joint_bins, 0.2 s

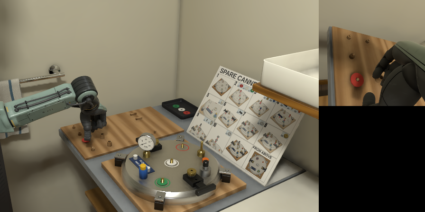R joints 58 -15 119 32 -85 -59, 343 -201 49, -1 0 -100, 100 7 -1, 20, tips 22 29 129, 23 83 131, 8 52 89, -13 49 79. Torso joints 725. Base. Camera -766 -605 696, 90 13 -41, 15 -99 3

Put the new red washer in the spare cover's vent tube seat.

117 124 126 128 136 126 44 128 128 128 128 128 128 128 128 128 128 128 128 128 128 128 128
